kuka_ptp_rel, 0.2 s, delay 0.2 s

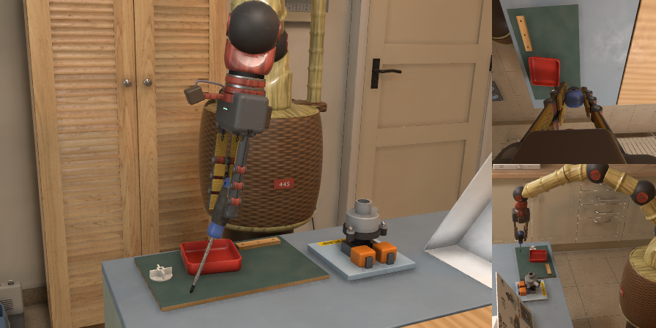R joints 22 42 21 59 -9 54 -112, 724 -325 161, 2 -15 -99, 100 8 1, 31. Torso joints 257. Base. Camera 1519 -569 445, -91 32 -26, 32 95 2

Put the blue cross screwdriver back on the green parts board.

PTP_REL {A1 -2.05, A2 -0.34, A3 1.69, A4 1.65, A5 -1.52, A6 -2.62, A7 3.32}
GRIP(26.6)
